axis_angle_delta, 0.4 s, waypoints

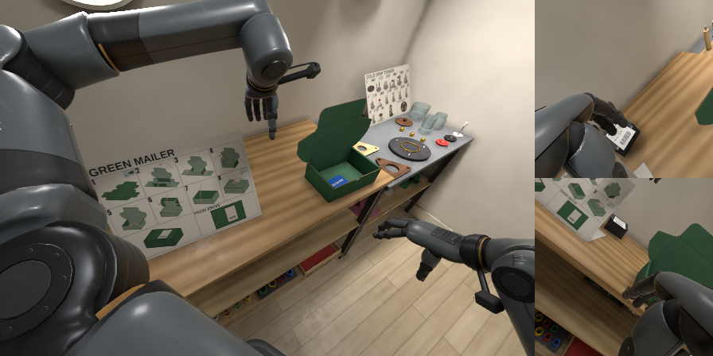R 469 -137 926, 5 13 -99, 50 85 14, 96, tips 17 -13 122, 29 106 123, 6 107 125, -18 108 121. L 547 274 1123, 4 -4 -100, -71 -70 0, 80, tips 17 1 123, 28 -95 125, 6 -96 125, -17 -95 121. Base. Head 29 45. Camera 122 39 1401, 62 34 -70, 48 -88 0

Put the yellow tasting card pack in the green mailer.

right position: 0.0 0.0 0.0; thumb: 0.0 0.0 0.0; index: 0.0 0.0 0.0; middle: 0.0 0.0 0.0; ring: 0.0 0.0 0.0
left position: -0.2 0.8 0.2; rotation: 0.75 0.17 -0.64 4.2; gripper: 8.0; thumb: 0.0 0.0 0.0; index: 0.0 -0.1 -0.1; middle: 0.0 0.0 0.0; ring: 0.0 0.0 0.0
base: 0.0 0.0 0.0
